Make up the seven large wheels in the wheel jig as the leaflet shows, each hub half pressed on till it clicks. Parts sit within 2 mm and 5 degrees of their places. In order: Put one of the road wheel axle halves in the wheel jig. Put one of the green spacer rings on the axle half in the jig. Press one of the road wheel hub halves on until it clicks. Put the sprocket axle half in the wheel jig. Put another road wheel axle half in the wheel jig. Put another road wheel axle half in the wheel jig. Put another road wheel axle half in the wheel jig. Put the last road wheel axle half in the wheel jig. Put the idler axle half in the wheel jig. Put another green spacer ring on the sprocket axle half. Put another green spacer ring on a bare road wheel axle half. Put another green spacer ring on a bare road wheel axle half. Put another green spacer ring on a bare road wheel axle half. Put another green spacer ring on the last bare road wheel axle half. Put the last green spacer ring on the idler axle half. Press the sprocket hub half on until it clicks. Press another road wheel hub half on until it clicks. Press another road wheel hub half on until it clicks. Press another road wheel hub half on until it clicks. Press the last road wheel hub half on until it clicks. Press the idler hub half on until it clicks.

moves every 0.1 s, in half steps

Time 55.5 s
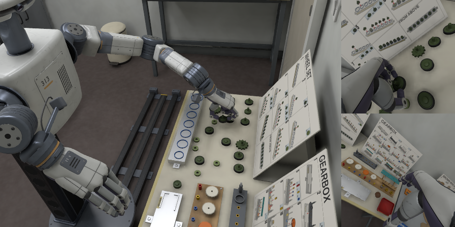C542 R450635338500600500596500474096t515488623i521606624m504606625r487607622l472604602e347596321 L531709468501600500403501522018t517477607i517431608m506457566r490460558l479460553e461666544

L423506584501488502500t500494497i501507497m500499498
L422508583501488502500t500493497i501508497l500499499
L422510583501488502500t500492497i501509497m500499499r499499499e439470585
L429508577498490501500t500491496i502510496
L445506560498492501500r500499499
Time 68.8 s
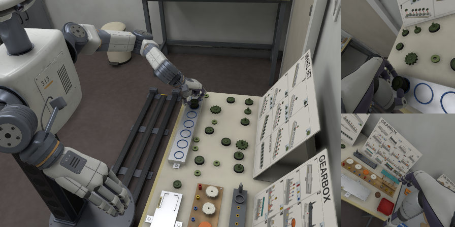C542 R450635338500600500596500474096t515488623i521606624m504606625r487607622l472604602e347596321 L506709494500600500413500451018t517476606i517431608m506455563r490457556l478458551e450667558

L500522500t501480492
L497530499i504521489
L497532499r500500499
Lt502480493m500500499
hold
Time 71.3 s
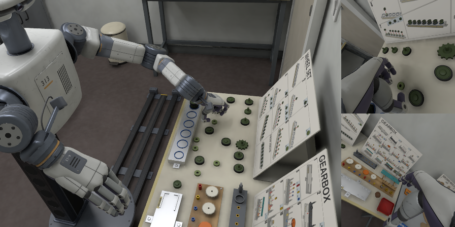C542 R450635338500600500596500474096t515488623i521606624m504606625r487607622l472604602e347596321 L526710466499600500413499451031t516484607i516422608m506456574r490459565l479461559e465671530

L568506411e531490396
L567506409r500501501e526484389
L567508409e520478386
L563508416e513472387
R500500500 L552506432499498498500
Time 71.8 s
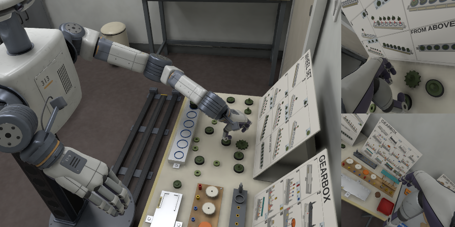C542 R450635338500600500596500474096t515488623i521606624m504606625r487607622l472604602e347596321 L544712444499600500413499451031t516485607i516422608m506456574r490460566l479461559e471666501

L533502455
L518502478
hold
hold
hold
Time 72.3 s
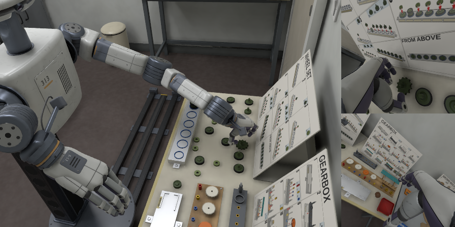C542 R450635338500600500596500474096t515488623i521606624m504606625r487607622l472604602e347596321 L547712440500600500413500450031t516485607i516422608m506456574r490460566l479461559e472663491

hold
hold
L498512501
L498524501
L498530501
L500528500
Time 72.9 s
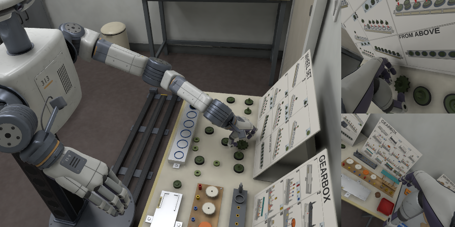C542 R450635338500600500596500474096t515488623i521606624m504606625r487607622l472604602e347596321 L547716440500600500414500450031t516485607i516422608m506456574r490460566l479461559e471664491

L499520498
L499512498t501496499i501505500
L500506500t501495499i500505500
Lt501495500i500505500
Lt500499500i500501500
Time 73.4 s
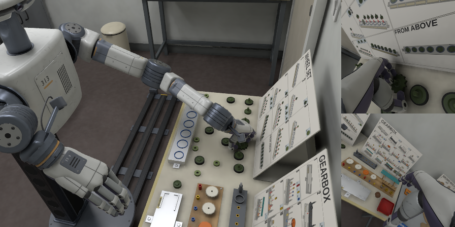C542 R450635338500600500596500474096t515488623i521606624m504606625r487607622l472604602e347596321 L547719439500600500413500450025t516481606i516426608m506456574r490460566l479461559e470666490

Lt500497500i501504499m500500499r500500499
Lt500494498i501507497m500500497r500500497l500500497
Lt500491498i501510497
Lm500500497r500500497
Lt500490498m500500497r500500497l501499498
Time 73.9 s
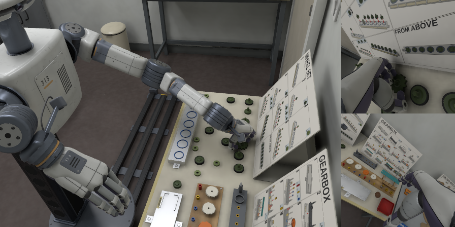C542 R450635338500600500596500474096t515488623i521606624m504606625r487607622l472604602e347596321 L547719439500600500413500450025t517481607i516426608m506456570r490460563l479460556e470666490

L501488502i502511496m500500497l501499498
L496474506m500500497r500500497l501499498
L487456524m500500497l500500498
L474444546m500500497r500499497l500500498
L464440571e507500601
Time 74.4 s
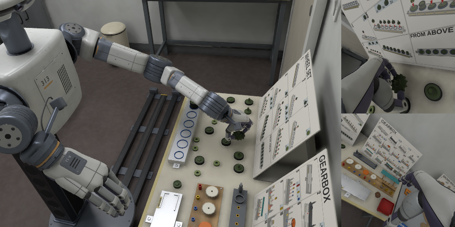C542 R450635338500600500596500474096t515488623i521606624m504606625r487607622l472604602e347596321 L543709446500600500413500450025t517481607i516426608m506456565r490460558l479459553e471665499

L456448584m500499497r500499498l500499498e502498608
L453466590
L452482588
L452496588r500499499
L453500590
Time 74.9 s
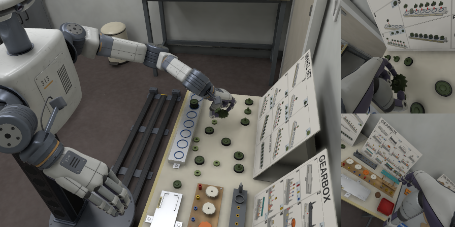C542 R450635338500600500596500474096t515488623i521606624m504606625r487607622l472604602e347596321 L530703469500600500413500450025t517481607i516426608m506455563r490459557l478459551e468667526

L453500590
L451500591r499498499
L450500589e457488594
L452500588e454480592
L452500588
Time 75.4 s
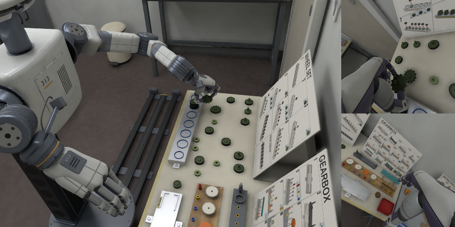C542 R450635338500600500596500474096t515488623i521606624m504606625r487607622l472604602e347596321 L517702493500600500413500450025t517481607i516426608m506455563r490457556l478458551e457666551

L455504585
L461518575
L469532560
L482540536
L492538515
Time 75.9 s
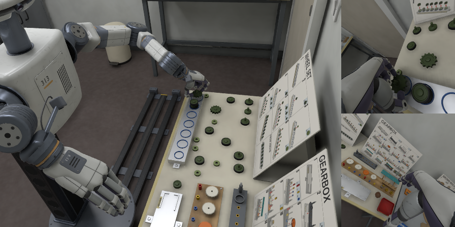C542 R450635338500600500596500474096t515488623i521606624m504606625r487607622l472604602e347596321 L509709508500600500413500450025t517481607i516426608m506455563r490457556l478458551e444661567

L499524503
hold
L499502498
hold
hold
L500504500
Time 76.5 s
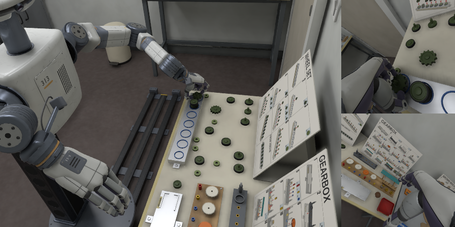C542 R450635338500600500596500474096t515488623i521606624m504606625r487607622l472604602e347596321 L509711508500600500413500450025t517481607i516426608m506455563r490457556l478458551e444662567

L503506501500498500500
L501510502
L500510500
hold
L500502500
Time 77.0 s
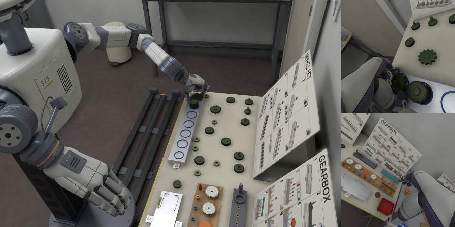C542 R450635338500600500596500474096t515488623i521606624m504606625r487607622l472604602e347596321 L509713508500600500414500449025t517481607i516426608m506455563r490457556l478458551e443663567

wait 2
Lt500495499i501505499
Lt499500500i500501500
Lt499502501i500498500
L502500499t499504502i499496500
L503490501
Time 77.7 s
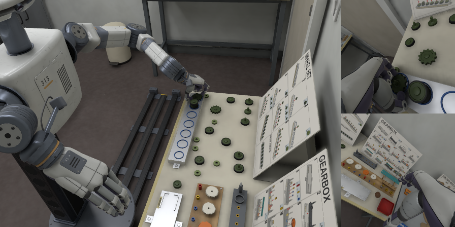C542 R450635338500600500596500474096t515488623i521606624m504606625r487607622l472604602e347596321 L509713508500600500414500449028t516482608i516424608m506455563r490457556l478458551e443663567

L508476498
L530462497t500500499i500499500m500501503r500501502l500501502
L556458491t500497498i500503500m500501511r500503510l501503508
L582472486t500499500i500502499l501502508e543498461
L597492484500502500500t500496499i501505498m500500505r500501504l501500503
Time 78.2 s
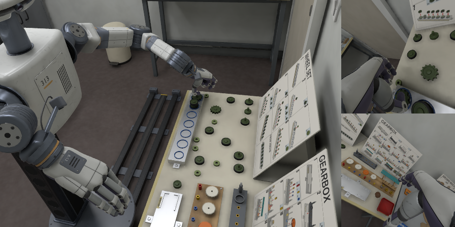C542 R450635338500600500596500474096t515488623i521606624m504606625r487607622l472604602e347596321 L520705507500600500414500449028t516483608i516424608m506457572r490460564l479461558e450662562

L604506485t500498499i500501500m500500502r500500502l500500502
L604514485t501495498i501504500m500500499r501500500l500500499
L606518484t501501499i500499501m500500501r500500501l500500501
L605520482r500500501
L603520483501502497500t500502500
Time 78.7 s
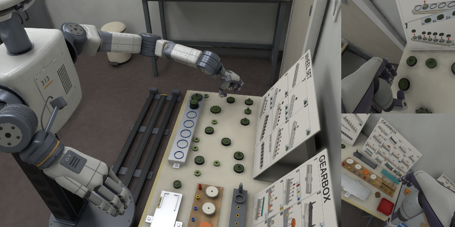C542 R450635338500600500596500474096t515488623i521606624m504606625r487607622l472604602e347596321 L547708503499600500414499450025t517481606i517426608m506457574r490460566l479461559e462664544

L599520485e544488421
L579516488
L552510492
L525504497
hold
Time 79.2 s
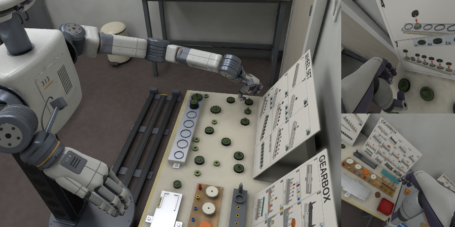C542 R450635338500600500596500474096t515488623i521606624m504606625r487607622l472604602e347596321 L565712500499600500413499451026t516481606i517425608m506457574r490460566l479461559e470662529

L502500499
hold
hold
L498512501
L498524501
